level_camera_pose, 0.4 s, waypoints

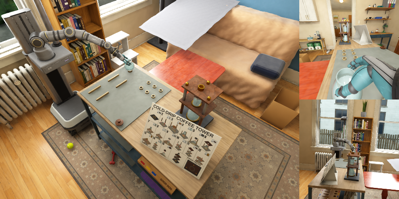R -194 943 1272, 68 70 23, 31 0 -95, 63, tips 13 1 105, 18 78 106, 3 77 106. Base. Camera 1063, -1 75 66, 100 1 0
R451736568568570523531500405063t500500500i500500500m500500500 B500500500

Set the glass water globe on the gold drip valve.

R451736568568570523531500405054t500504500i500495500m500492500
